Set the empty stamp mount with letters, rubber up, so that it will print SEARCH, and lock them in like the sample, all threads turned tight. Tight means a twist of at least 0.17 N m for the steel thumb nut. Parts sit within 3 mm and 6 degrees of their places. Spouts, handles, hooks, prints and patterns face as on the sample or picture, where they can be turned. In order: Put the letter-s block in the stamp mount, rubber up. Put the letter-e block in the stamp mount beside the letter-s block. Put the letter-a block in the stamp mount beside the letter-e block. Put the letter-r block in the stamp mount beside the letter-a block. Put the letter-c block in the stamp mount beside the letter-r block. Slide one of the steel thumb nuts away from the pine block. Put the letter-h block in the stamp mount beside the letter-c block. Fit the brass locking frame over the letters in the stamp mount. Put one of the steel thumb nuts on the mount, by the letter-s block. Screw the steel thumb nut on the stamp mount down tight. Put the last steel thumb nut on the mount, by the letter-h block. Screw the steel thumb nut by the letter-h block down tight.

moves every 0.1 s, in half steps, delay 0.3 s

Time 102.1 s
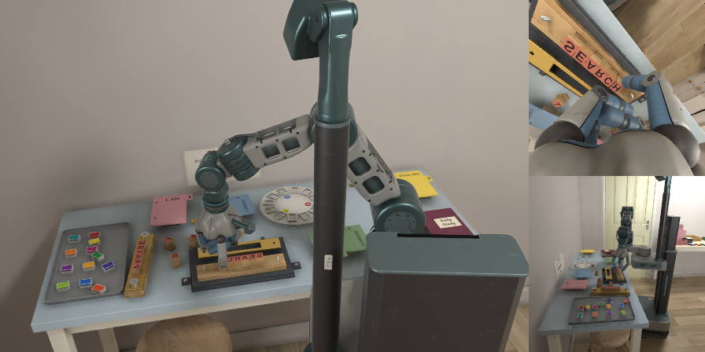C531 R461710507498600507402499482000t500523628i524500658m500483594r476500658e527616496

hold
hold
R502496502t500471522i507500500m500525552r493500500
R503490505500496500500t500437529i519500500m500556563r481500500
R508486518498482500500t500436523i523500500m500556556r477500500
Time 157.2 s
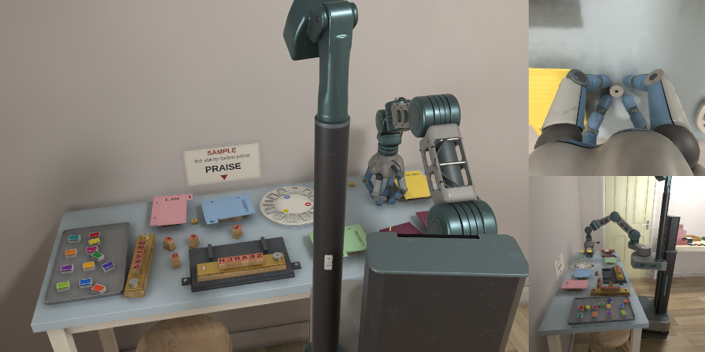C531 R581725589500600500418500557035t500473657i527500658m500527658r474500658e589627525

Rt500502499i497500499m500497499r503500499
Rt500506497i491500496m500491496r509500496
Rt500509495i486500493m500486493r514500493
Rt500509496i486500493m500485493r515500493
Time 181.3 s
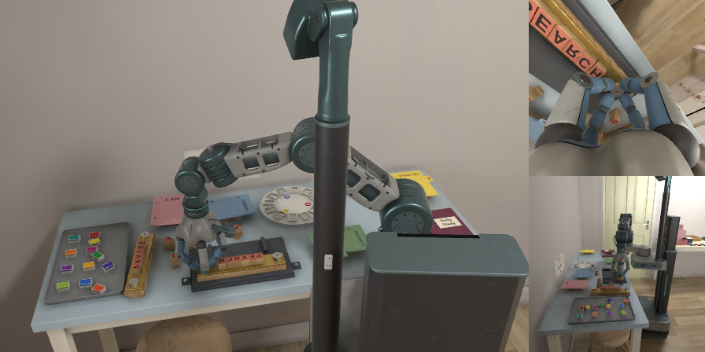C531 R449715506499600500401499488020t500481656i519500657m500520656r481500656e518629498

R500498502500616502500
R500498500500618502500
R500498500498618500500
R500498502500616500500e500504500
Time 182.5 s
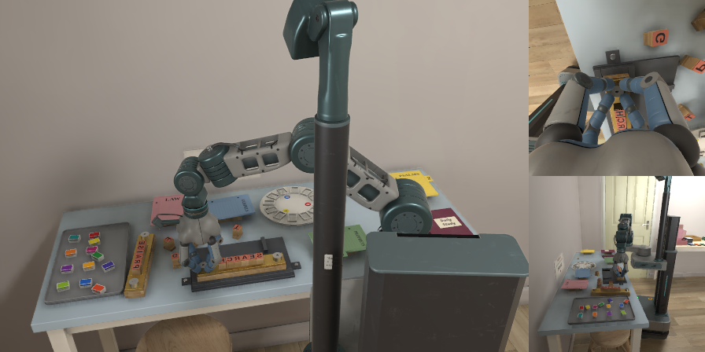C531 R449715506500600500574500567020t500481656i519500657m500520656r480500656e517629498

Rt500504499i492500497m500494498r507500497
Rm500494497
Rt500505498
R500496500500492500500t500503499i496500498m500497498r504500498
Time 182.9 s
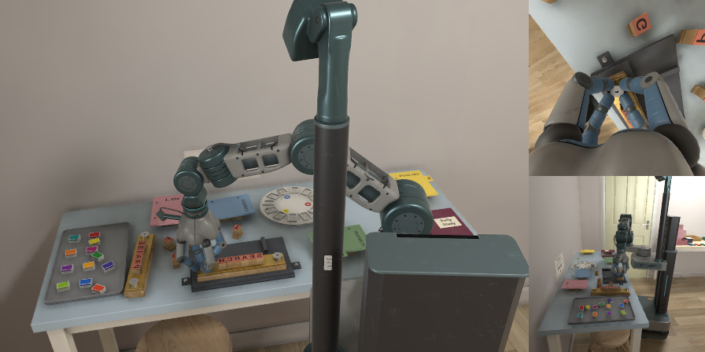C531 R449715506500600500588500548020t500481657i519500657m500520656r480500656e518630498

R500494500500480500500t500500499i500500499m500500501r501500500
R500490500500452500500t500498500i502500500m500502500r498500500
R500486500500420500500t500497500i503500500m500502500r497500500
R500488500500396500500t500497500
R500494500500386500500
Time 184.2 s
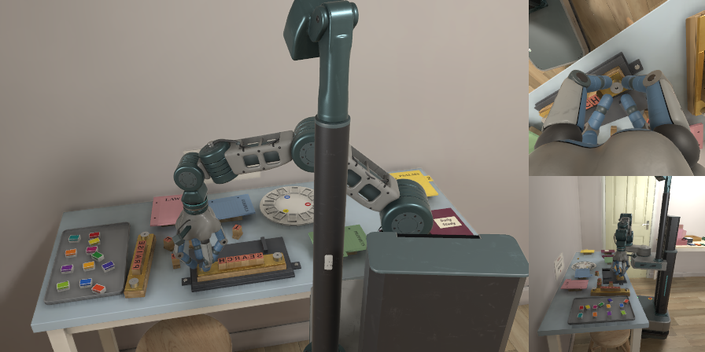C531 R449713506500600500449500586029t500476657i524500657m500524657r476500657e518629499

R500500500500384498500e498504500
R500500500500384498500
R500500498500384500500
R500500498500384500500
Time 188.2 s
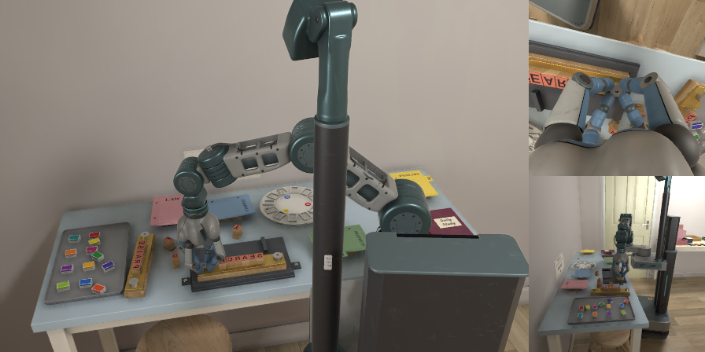C531 R449715506500600500419500558018t500481656i518500657m500518657r482500657e517629498

R500498500500616502500
R500498500500616500500
R500498500500616500500
R500498500500614500500e504502499
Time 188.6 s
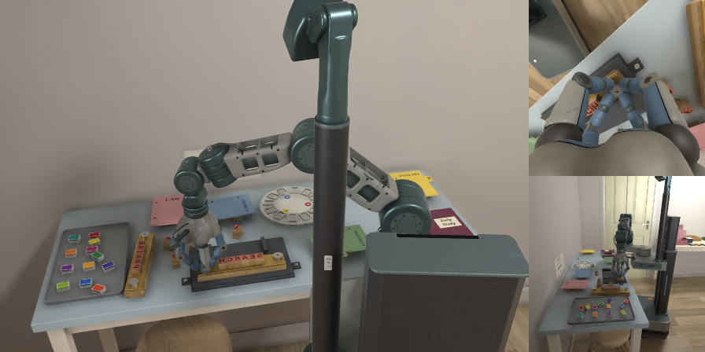C531 R449715506500600500480500598018t500481656i518500657m500518657r482500657e518630498

R500496500500608500500
R502498500500582500500
R500498500500550500500
R500498500500522500500
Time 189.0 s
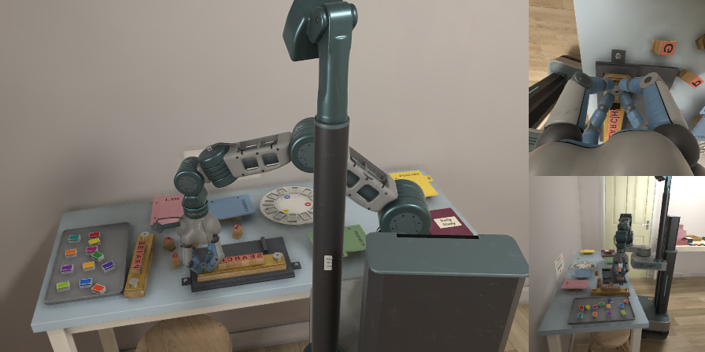C531 R449716506500600500560500580018t500481656i518500657m500518657r482500657e518629498

Rt500506497i490500495m500490495r512500494
Rt500505498i492500496m500492496r510500495
hold
Rm500491496
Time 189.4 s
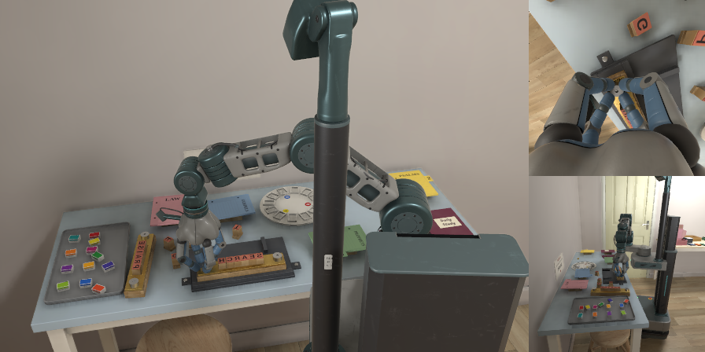C531 R449715506500600500587500549018t500481656i518500657m500518657r482500657e517629499

R502496500500494500500t500502499i496500498m500495498r505500498
R502494500500480500500t500500499i499500500m500499500r501500500
R500490500500452500500t500498500i502500500m500502500r498500500
R500486500500420500500t500497500i503500500m500503500r497500500e504500499
R500488500500396500500t500498501e506498499
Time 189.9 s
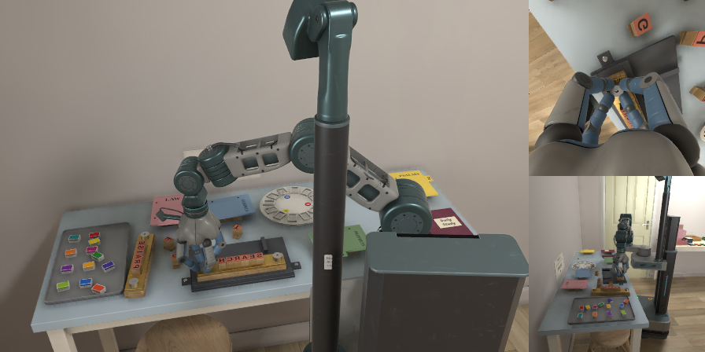C531 R449715506500600500586500552019t500480657i519500657m500519657r481500657e517629498

R502494500500386500500t500498500i503500500m500504500r496500500e500498500
R500498500500384500500t500498500
R500498500500384500500i502500501
R500500500500384500500t500499501
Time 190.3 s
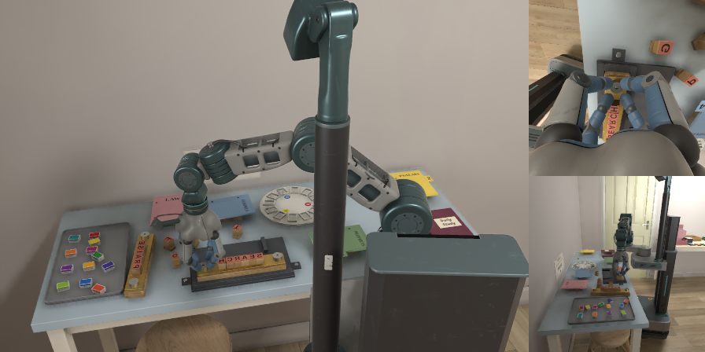C531 R449713506500600500540500592025t500478657i522500657m500521657r478500658e518629498

R500500500500384500500e500504500
R500500500500384500500
R502500500500382500500
R500500500500382500500
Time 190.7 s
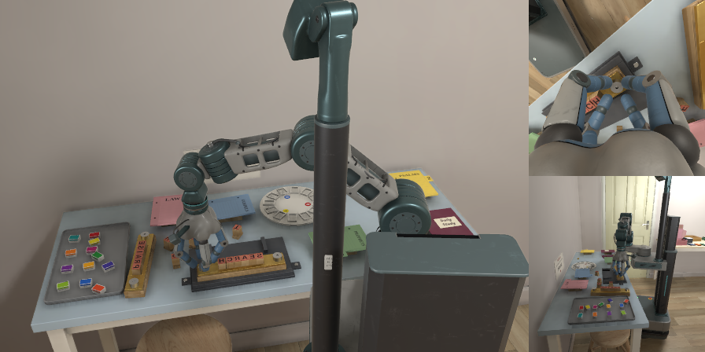C531 R449713506500600500458500591029t500476657i524500658m500524657r476500658e518628498

R500500500500384498500
R500500498500384498500e498506498
R500500500500384500500
R502500500500384500500
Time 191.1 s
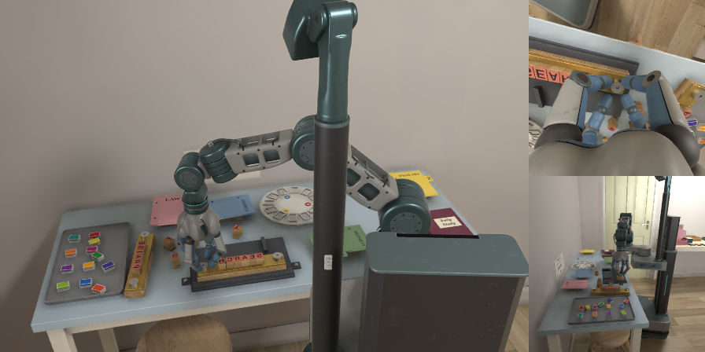C531 R449713506500600500404500528029t500476658i524500658m500524657r476500658e518628499

R500498500500384500500
R498500498500384500500
R500500500500384500500
R500500500500382500500
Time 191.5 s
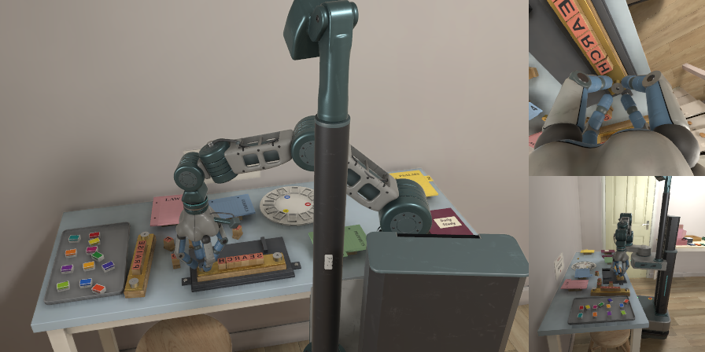C531 R449713506500600500422500438029t500476658i524500658m500524657r476500658e518628499

R500500500500382500500e502504498
R500500500500384500500
R500502500500384500500
R500506500500384500500
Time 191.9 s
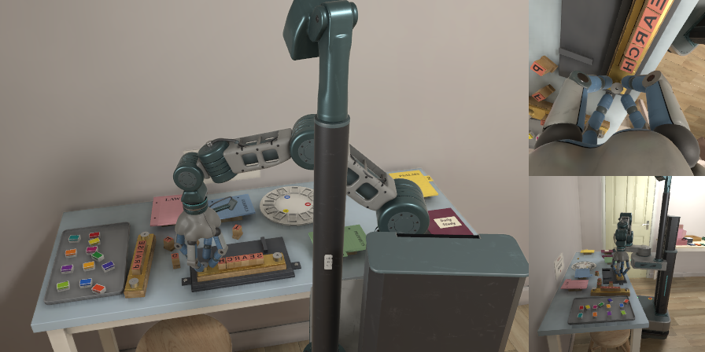C531 R449713506500600500496500400029t500476658i524500658m500524657r476500658e518628499

R500510500500386502500
R502510500500406502500
R502508500502436500500
R500504500502466500500
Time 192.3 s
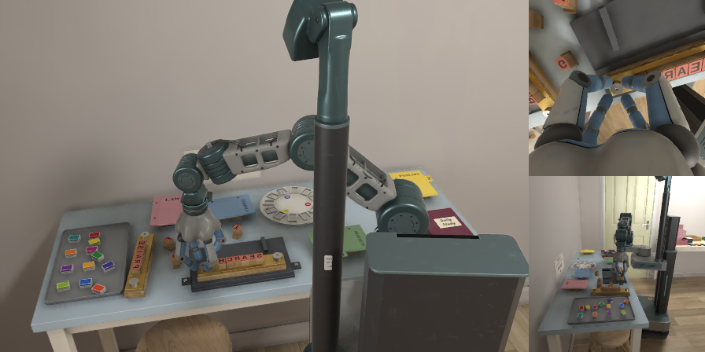C531 R449714506500600500572500431029t500476658i524500658m500524657r476500658e517628499

R500502498500486500500
R500500500
hold
hold
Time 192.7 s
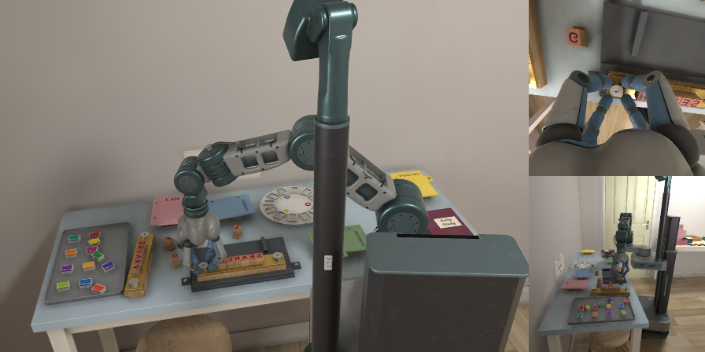C531 R449715506500600500590500456029t500476658i524500658m500524657r476500658e517628498

R500500500500514500500t500505500i494500500m500496501r505500500e504506499
R500500500500534500500
R500500500500566500500t500505500i494500500m500495500r505500500
R500500500500596500500t500501500m500494500r501500500
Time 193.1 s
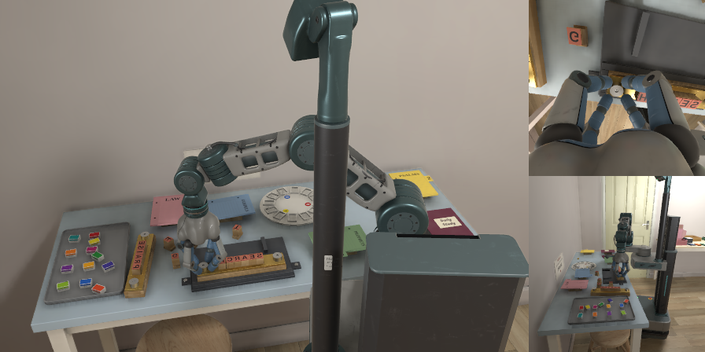C531 R449715506500600500590500456029t500476658i524500658m500524657r476500658e517628499

R502502500500612500500t500506497i490500495m500490495r509500496
R500502500500616500500t500517490i474500484m500475485r525500485e502506498
R500500500500618500500t500526484i463500473m500463473r538500473
R500498500500618500500t500527483i461500470m500461470r540500470
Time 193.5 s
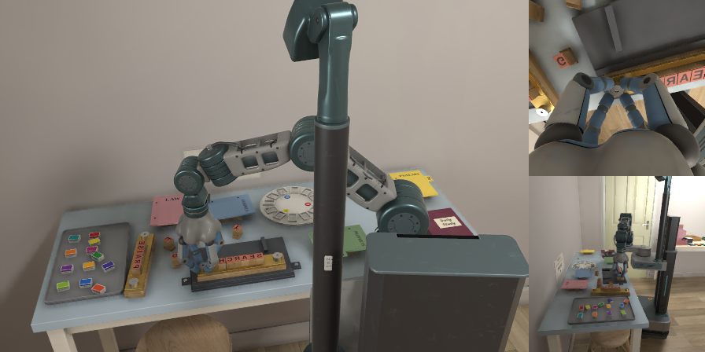C531 R449715506500600500554500416021t500480658i519500659m500520659r479500658e517628499

R500500500500618500500
R500500500500620500500t500524485i463500472m500463472r538500472
R500506502500620500500t500519488i469500476m500469476r531500477e500506500
R500506502500620500500t500519487i468500475m500468475r532500476
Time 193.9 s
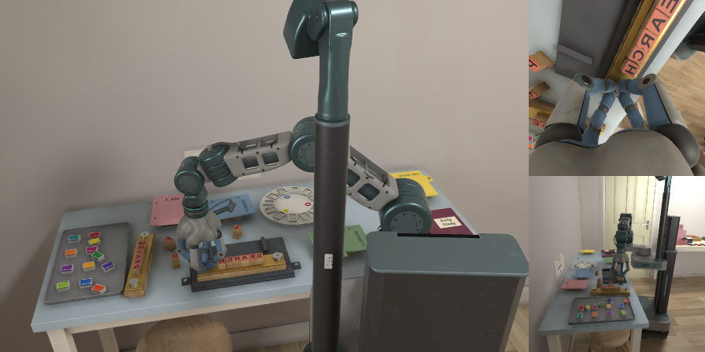C531 R449715506500600500462500408006t500488654i512500654m500513654r487500654e517628498

R502506502500620500500t500520487i467500474m500467474r533500475
R500506500500622500500
R502506502500624500500
R502508502498624500500e500508502
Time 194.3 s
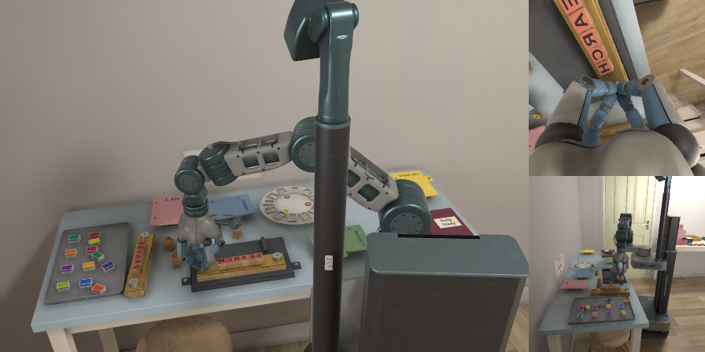C531 R449715506500600500409500457006t500488654i512500654m500513654r487500654e518629499

R502508502498624498500e500510502
R502508502500622498500e496506499
R502510500500622498500e500506498
R502510500500616500500
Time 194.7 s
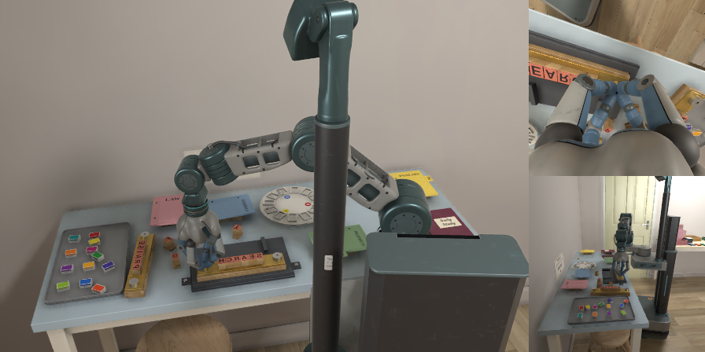C531 R449714506499600500409499541005t500488654i511500654m500512654r488500654e518628499

R504510501498586500500
R502510500498554500500
R502510500500528498500
R502510500500514498500
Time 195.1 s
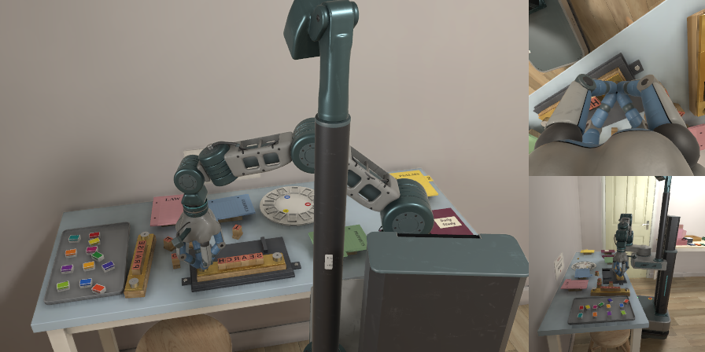C531 R448714506499600500467499594005t500488654i512500655m500512654r488500654e518629498

hold
hold
R504508501t500520487i467500474r532500475
Rt500507494i482500486m500482486r518500486
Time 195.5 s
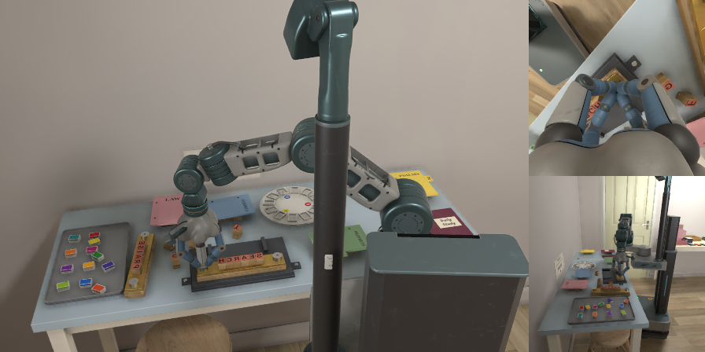C531 R448714506499600500481500598006t500487654i512500655m500512655r487500655e518629498

Rt500482502i513500500m500513500r487500500
R502506500t500464503i537500503m500536503r464500503
R502498500t500464504i542500504m500542504r459500504
R502484500500500500500t500477502i534500503m500531503r470500503
R506460501500494500500i514500500m500513500r476500501
R507436506500484500500t500497500i503500500r477500502
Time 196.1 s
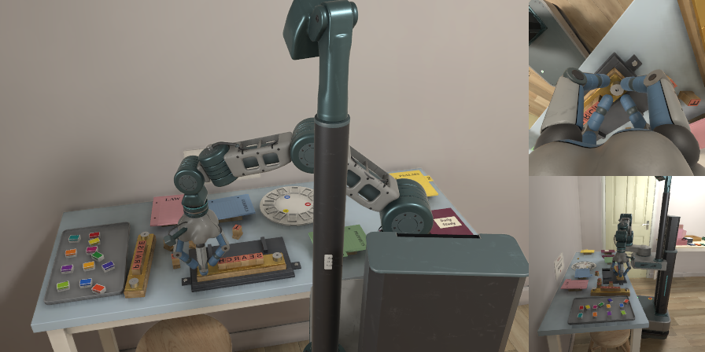C531 R448715506500600500483500599049t500463657i531500656m500531656r470500656e518629498

R504416509500460500500i499500500r484500501
R502410511500438498500r499500500
R503416515500424498500r505500500
R504430517500418498500r506500500e505490505
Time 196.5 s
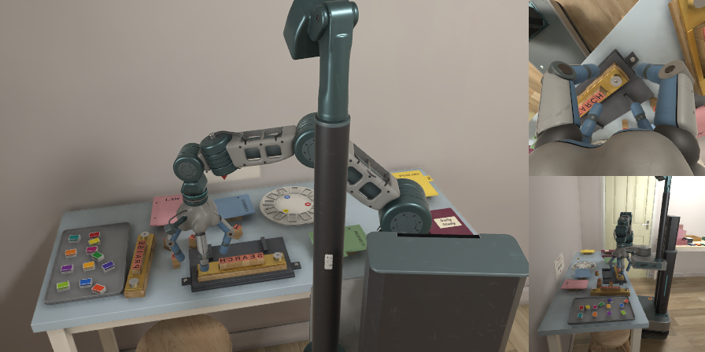C531 R449705507499600500475500597084t500449658i553500657m500552657r444500657e519626498

R502454517500418500500r504500500e503498507
R503478515500422500500
R504492511500440498500
R503498507500462498500
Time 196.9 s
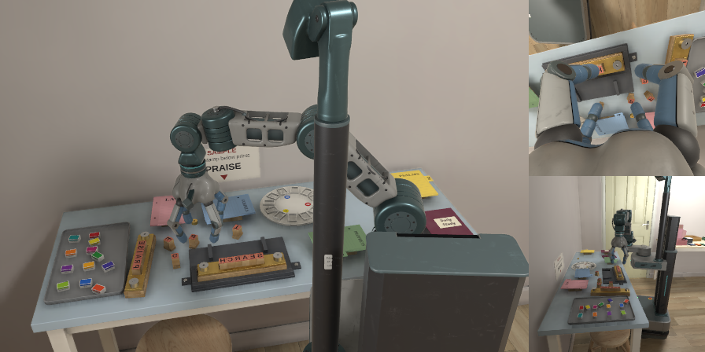C531 R450687510499600500422499563085t500448657i552500658m500552657r447500657e522622500

R501500504500482500500
R500502502500494500500
hold
hold
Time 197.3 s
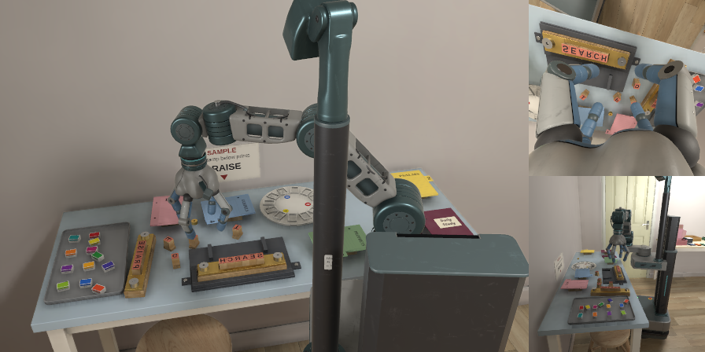C531 R450686512500600500407500536085t500448657i552500658m500552657r448500657e521622500

hold
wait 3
R500502500
hold
hold
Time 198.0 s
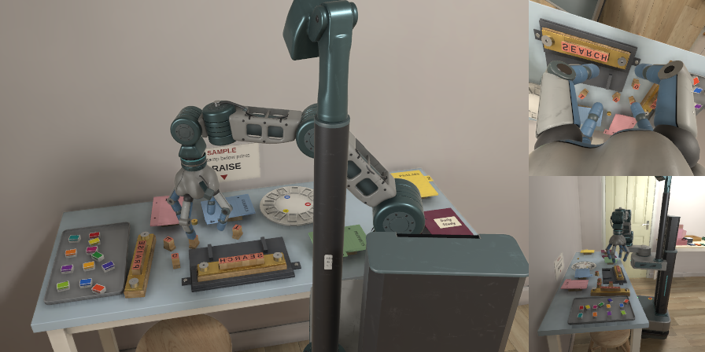C531 R450687512500600500406500535085t500448657i552500658m500552657r448500657e521622501

hold
hold
hold
hold
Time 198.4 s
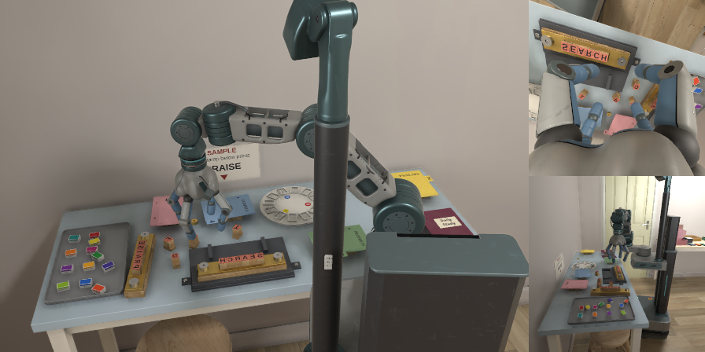C531 R450687512500600500406500535085t500448657i552500658m500552657r448500657e521622501

hold
hold
hold
hold
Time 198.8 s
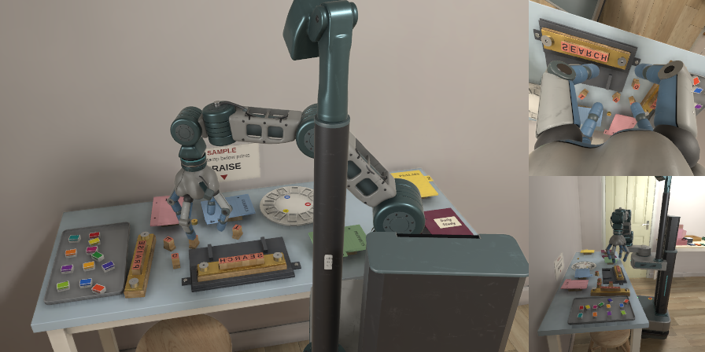C531 R450687512500600500406500535085t500448657i552500658m500552657r448500657e521622501

hold
hold
hold
hold
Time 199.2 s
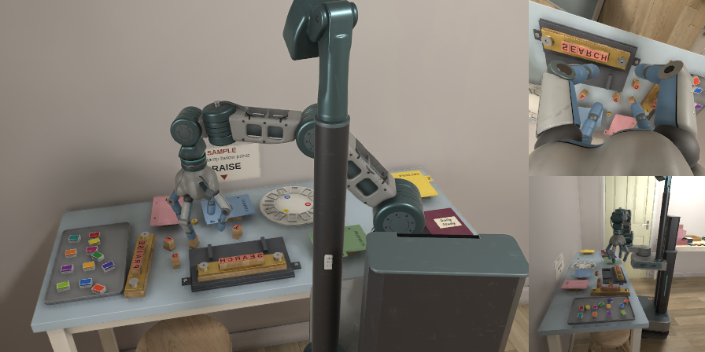C531 R450687512500600500406500535085t500448657i552500658m500552657r448500657e521622501

done
